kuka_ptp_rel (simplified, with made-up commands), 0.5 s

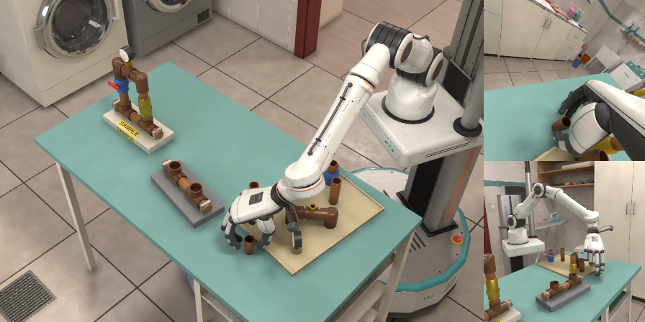R joints -32 45 77 -60 57 75, 737 291 45, 0 1 -100, 86 -52 -1, 42, tips 22 35 176, 33 98 178, 9 98 178, -14 57 94, -30 56 85. Torso joints 483. Base. Camera 1128 1226 1397, -26 -65 -71, -93 36 0

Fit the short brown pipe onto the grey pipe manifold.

PTP_REL {A1 0.08, A2 -0.18, A3 0.07, A4 0.06, A5 0.04, A6 -0.18}
GRIP(7.3)
SET_thumb({thumb_x 0.0, thumb_y 15.0, thumb_z 0.3})
SET_index({index_x 0.1, index_y -11.8, index_z 0.1})
SET_middle({middle_x 0.0, middle_y -14.3, middle_z -0.4})
